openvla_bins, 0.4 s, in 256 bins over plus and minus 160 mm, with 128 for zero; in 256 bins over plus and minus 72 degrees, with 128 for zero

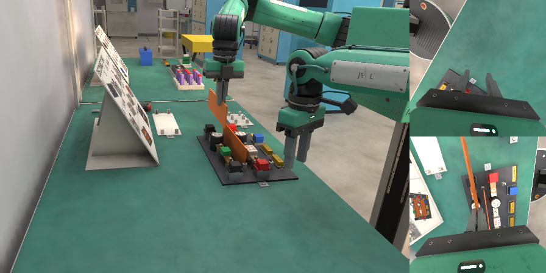R 48 -105 1006, -5 92 38, 97 -4 23, 2. L 203 51 757, -4 93 37, -75 22 -63, 40. Base. Camera 1229, 4 -93 -38

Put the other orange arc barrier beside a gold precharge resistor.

195 150 85 128 128 128 0 128 128 128 128 128 128 92 128 128 128
